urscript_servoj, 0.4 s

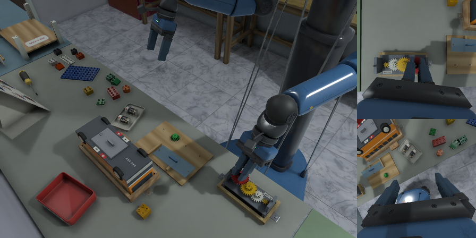R joints 31 -16 126 15 -88 161, 385 -332 1020, 43 4 -90, -15 -98 -12, 94. L joints -9 -15 100 -5 -57 -169, 439 175 890, 48 0 -88, 0 -100 0, 14. Torso joints 845. Base. Camera 803 420 1568, -38 -57 -73, -81 59 -4
servoj([0.5404, -0.2879, 2.1967, 0.2588, -1.5426, 2.8182]) # right
rq_move(0) # right
servoj([-0.1624, -0.2631, 1.7513, -0.0943, -0.9923, -2.9503]) # left
rq_move(218) # left
set_torso([0.845])
set_base([0.000, 0.000, 0.0000])

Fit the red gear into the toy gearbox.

servoj([-0.1613, -0.2581, 1.7129, -0.0957, -0.9598, -2.9483]) # left
rq_move(255) # left
